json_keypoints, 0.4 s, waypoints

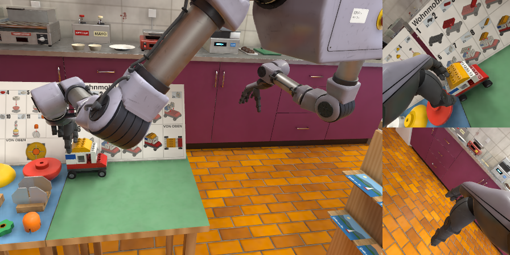R 494 -314 148, 0 0 -100, 100 0 0, 96, tips 15 -12 123, 26 105 124, 5 106 125, -16 106 122, -40 102 103. L 474 481 129, 1 -1 -100, -94 33 -1, 49, tips 15 -14 124, 23 -78 125, 5 -79 126, -11 -40 66, -27 -37 60. Base. Camera -393 585 597, 76 -49 -43, -52 -85 7
{"right": {"points": [493.5, -314.5, 268.0, 435.7, -314.2, 147.9, 551.7, -314.2, 148.1], "thumb": [15.0, -12.0, 123.1], "index": [25.9, 105.4, 124.4], "middle": [5.0, 106.3, 125.3], "ring": [-16.1, 106.2, 121.7], "little": [-39.7, 102.0, 103.2]}, "left": {"points": [472.8, 482.2, 248.8, 441.0, 492.5, 128.5, 506.4, 469.8, 129.2], "thumb": [14.8, -14.2, 124.4], "index": [23.3, -77.7, 125.1], "middle": [5.0, -79.0, 125.5], "ring": [-11.3, -39.7, 66.2], "little": [-27.0, -37.4, 60.1]}, "base": [0.0, 0.0, 0.000]}

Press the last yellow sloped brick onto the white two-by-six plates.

{"right": {"points": [490.6, -317.0, 268.1, 432.6, -317.0, 148.1, 548.6, -317.0, 148.1]}, "left": {"points": [469.5, 480.4, 245.1, 434.4, 492.8, 125.5, 502.2, 469.4, 124.7], "thumb": [15.1, -13.7, 124.3], "index": [23.3, -82.8, 127.1], "middle": [5.0, -79.2, 125.6], "ring": [-11.3, -39.6, 66.2], "little": [-27.0, -37.6, 60.4]}}
